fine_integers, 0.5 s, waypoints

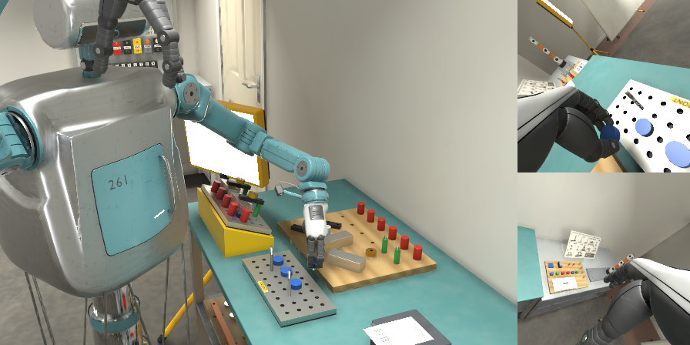R 453 -281 661, 0 0 -100, 100 0 0, 96, tips 15 -12 123, 21 106 124, 4 106 125. L 390 302 92, 0 1 -100, -63 78 0, 21, tips 15 -28 124, 24 -63 126, 6 -66 125. Base. Camera 896 -704 767, -51 78 -37, 84 54 -2
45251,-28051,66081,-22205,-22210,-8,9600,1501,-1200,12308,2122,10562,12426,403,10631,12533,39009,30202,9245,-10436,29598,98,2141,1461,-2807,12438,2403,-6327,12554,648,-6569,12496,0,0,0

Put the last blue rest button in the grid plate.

45255,-27947,66070,-22209,-22220,14,9600,1500,-1198,12309,2123,10560,12426,403,10630,12534,40645,23635,5445,-8201,30336,-15,637,1798,-5362,11546,2222,-4967,12077,575,-5519,12063,9,-2,1
